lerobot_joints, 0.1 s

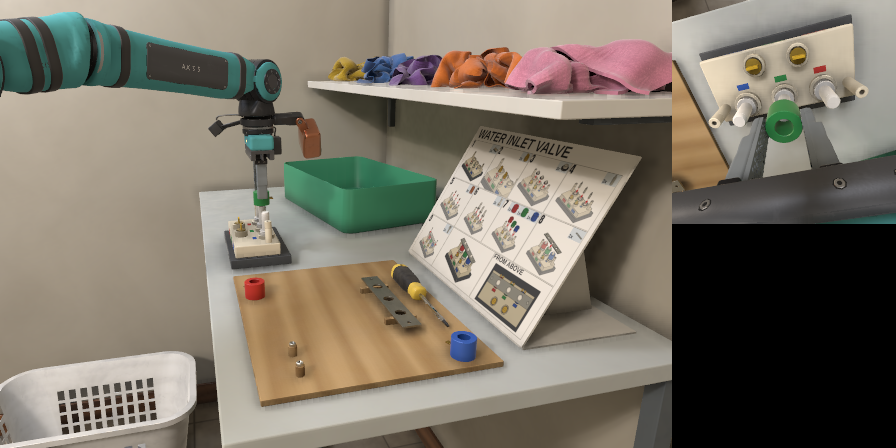R joints -22 19 78 0 82 41, 794 302 134, 0 0 -100, 32 95 0, 33. Camera 323 -680 376, 54 80 -28, 83 -56 -1
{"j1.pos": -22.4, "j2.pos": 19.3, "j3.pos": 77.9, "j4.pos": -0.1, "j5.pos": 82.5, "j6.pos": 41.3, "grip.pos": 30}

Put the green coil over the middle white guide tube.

{"j1.pos": -22.4, "j2.pos": 19.4, "j3.pos": 78.2, "j4.pos": -0.1, "j5.pos": 82.1, "j6.pos": 41.3, "grip.pos": 0}
